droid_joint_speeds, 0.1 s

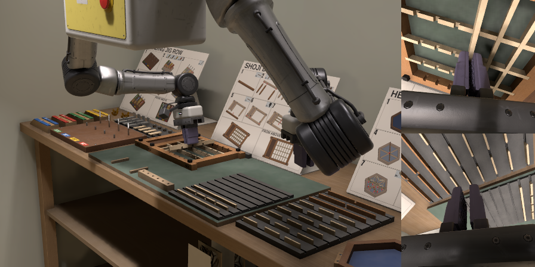R joints 8 43 -43 128 37 -99 -20, 305 -220 155, 0 1 -100, -96 27 0, 9. L joints 4 37 -18 91 52 -82 13, 398 348 53, -4 -26 -96, -1 97 -26, 4. Torso joints 624. Base. Camera -652 -1125 581, 57 78 -27, 80 -59 -1

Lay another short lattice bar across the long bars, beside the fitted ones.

[0.00, 0.00, 0.00, 0.00, 0.00, 0.00, 0.00, 0.90, 0.00, -0.02, 0.02, -0.03, -0.01, 0.02, 0.05, 1.00, 0.000, 0.000, 0.000, 0.00]
